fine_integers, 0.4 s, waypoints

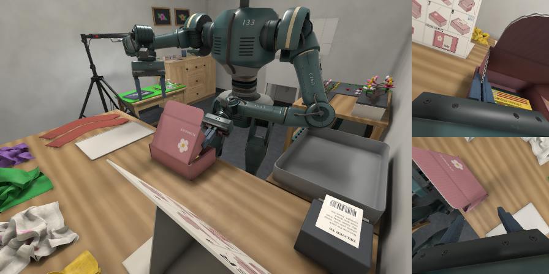R 431 -168 233, 22 23 -95, 85 -53 7, 75. L 438 59 103, 92 -5 -38, -4 -100 5, 2. Base. Camera 886 371 450, -72 -48 -51, -55 84 -2
43089,-16850,23262,-26288,-14717,-4647,7511,43843,5850,10254,25576,-59,17188,208,0,0,0

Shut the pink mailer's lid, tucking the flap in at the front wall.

45354,-7008,25438,-22900,-19230,1027,7511,43876,5877,10097,25650,-74,17101,0,-6,6,1
